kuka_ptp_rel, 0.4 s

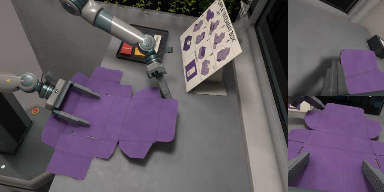R joints -21 -7 -21 95 -73 -23 65, 477 -50 819, 91 0 -41, 0 -100 0, 128. L joints 36 6 -27 43 82 -38 -24, 792 29 858, 53 -69 -49, -24 -68 69, 0. Torso joints 919. Base. Camera 721 -516 1565, -4 61 -79, 99 16 7

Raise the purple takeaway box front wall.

R: PTP_REL {A1 -0.05, A2 -0.03, A3 0.04, A4 0.03, A5 -0.05, A6 0.06, A7 0.00}
L: PTP_REL {A1 -1.29, A2 5.22, A3 -6.10, A4 14.64, A5 -5.25, A6 -3.70, A7 16.50}
L: GRIP(0.5)
